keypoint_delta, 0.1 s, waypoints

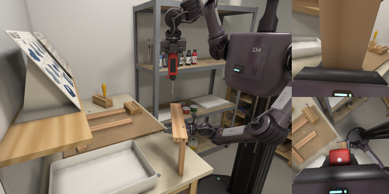R 128 140 799, 7 97 25, 99 -5 -10, 42. L 109 489 795, -99 1 11, 11 0 99, 59. Base. Camera 574, 0 36 93, 100 1 0

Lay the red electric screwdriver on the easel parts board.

R480505523511506476492504481 L500501502498499488501500507 B500499500
